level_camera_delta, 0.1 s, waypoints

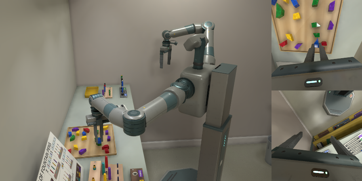R 258 582 2021, 0 100 0, -56 0 -83, 128. L -216 815 1221, 0 100 -1, 93 0 36, 19. Base. Camera 886, 0 38 93, 100 0 0

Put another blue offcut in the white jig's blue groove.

R501500500500500500500 L494496552501543500481 B500500500
